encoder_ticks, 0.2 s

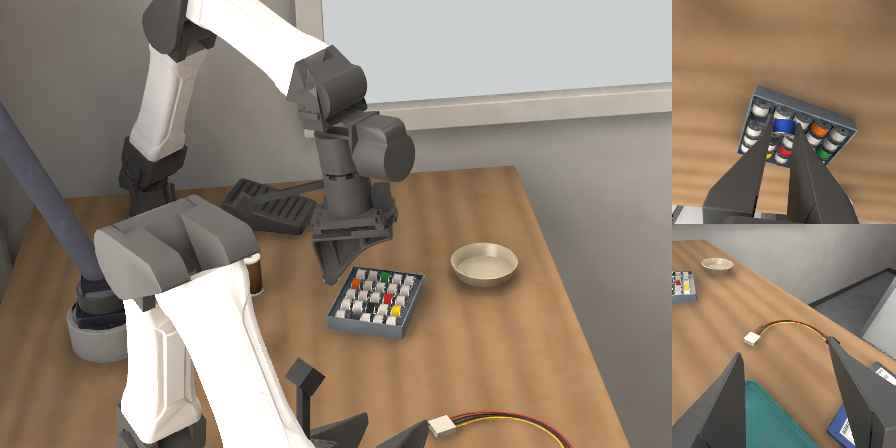R joints -63 15 133 70 17 30, 289 -380 127, 77 59 -23, 63 -69 35, 75. L joints 51 25 86 61 91 32, 287 -8 65, 11 -10 -99, 32 95 -6, 20. Camera 144 -1192 859, 11 85 -52, 99 -16 -5
1327,2214,3564,2845,2242,2387,75,2625,2336,3021,2739,3088,2417,20

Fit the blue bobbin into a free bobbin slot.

1327,2214,3564,2845,2242,2387,75,2587,2349,3001,2793,3044,2443,17
